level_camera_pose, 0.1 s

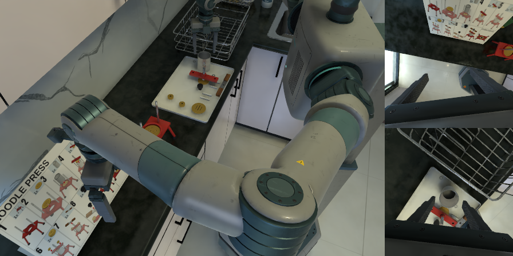R 61 913 1251, 0 100 0, 99 0 10, 84. L -182 660 349, 0 100 0, 6 0 100, 128. Camera 1891, 0 77 64, 100 0 0
R515728563500600500599500510084 L454665337500600500506500600128

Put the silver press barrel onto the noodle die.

R515741563500600500599500510084
